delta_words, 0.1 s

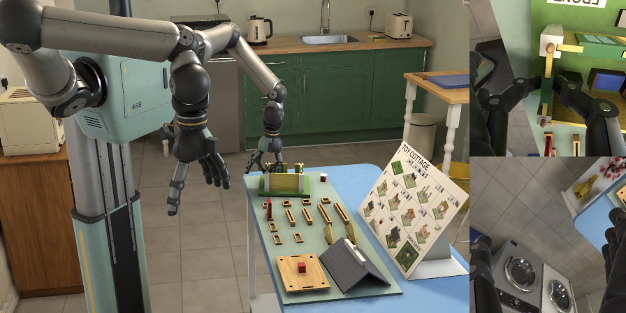R -92 480 948, 0 100 0, 57 0 82, 126, tips 0 -75 145, 23 74 147, 0 74 147, -23 74 147. L 106 832 1825, -10 99 1, 99 10 -10, 5, tips 0 12 144, 23 -78 145, 0 -11 146, -23 -78 145. Base. Camera 1722, -1 39 92, 100 3 0

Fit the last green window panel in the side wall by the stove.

R right 0 tipaway 0 L right 1 down 2 tipaway 0 close 5t500489495i500500500m500517492r500500500 B500500500
